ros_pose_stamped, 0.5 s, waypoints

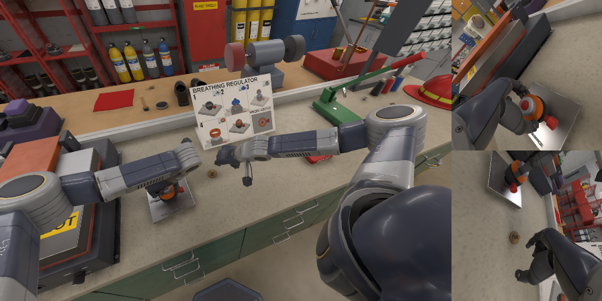R 527 -209 68, 33 -20 -92, 53 85 1, 36, tips 15 12 125, 15 81 125, 6 44 74, -10 40 66, -21 39 60. L 496 48 81, 0 0 -100, -42 -91 0, 57, tips 15 -10 124, 24 -82 126, 6 -82 126, -10 -41 66, -22 -39 59. Base. Head -22 47. Camera 108 -31 653, 63 -26 -73, -38 -93 0
right_pose: {position: {x: 0.5273, y: -0.2085, z: 0.0677}, orientation: {x: 0.274, y: 0.941, z: -0.050, w: 0.191}}
right_gripper: {position: 0.0356}
right_thumb: {thumb_x: 0.0155, thumb_y: 0.0118, thumb_z: 0.1246}
right_index: {index_x: 0.0152, index_y: 0.0813, index_z: 0.1252}
right_middle: {middle_x: 0.0061, middle_y: 0.0435, middle_z: 0.0741}
right_ring: {ring_x: -0.0099, ring_y: 0.0401, ring_z: 0.0660}
right_little: {little_x: -0.0210, little_y: 0.0391, little_z: 0.0595}
left_pose: {position: {x: 0.4963, y: 0.0477, z: 0.0811}, orientation: {x: -0.977, y: 0.215, z: 0.001, w: 0.002}}
left_gripper: {position: 0.0567}
left_thumb: {thumb_x: 0.0154, thumb_y: -0.0099, thumb_z: 0.1245}
left_index: {index_x: 0.0238, index_y: -0.0817, index_z: 0.1258}
left_middle: {middle_x: 0.0062, middle_y: -0.0815, middle_z: 0.1259}
left_ring: {ring_x: -0.0100, ring_y: -0.0407, ring_z: 0.0662}
left_little: {little_x: -0.0216, little_y: -0.0389, little_z: 0.0595}
base: {forward: 0.0000, left: 0.0000, turn_left: 0.000}
head: {pan: -0.385, tilt: 0.822}

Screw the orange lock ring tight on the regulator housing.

right_pose: {position: {x: 0.5272, y: -0.2084, z: 0.0678}, orientation: {x: 0.274, y: 0.941, z: -0.050, w: 0.191}}
right_gripper: {position: 0.0357}
right_thumb: {thumb_x: 0.0156, thumb_y: 0.0119, thumb_z: 0.1246}
right_index: {index_x: 0.0153, index_y: 0.0813, index_z: 0.1252}
right_middle: {middle_x: 0.0061, middle_y: 0.0435, middle_z: 0.0742}
right_ring: {ring_x: -0.0100, ring_y: 0.0400, ring_z: 0.0656}
right_little: {little_x: -0.0214, little_y: 0.0391, little_z: 0.0588}
left_pose: {position: {x: 0.4969, y: 0.0471, z: 0.0811}, orientation: {x: -0.851, y: 0.526, z: 0.003, w: 0.000}}
left_gripper: {position: 0.0380}
left_thumb: {thumb_x: 0.0161, thumb_y: -0.0325, thumb_z: 0.1215}
left_index: {index_x: 0.0226, index_y: -0.0702, index_z: 0.1243}
left_middle: {middle_x: 0.0060, middle_y: -0.0700, middle_z: 0.1227}
left_ring: {ring_x: -0.0100, ring_y: -0.0407, ring_z: 0.0632}
left_little: {little_x: -0.0206, little_y: -0.0399, little_z: 0.0575}
base: {forward: -0.0001, left: -0.0002, turn_left: 0.000}
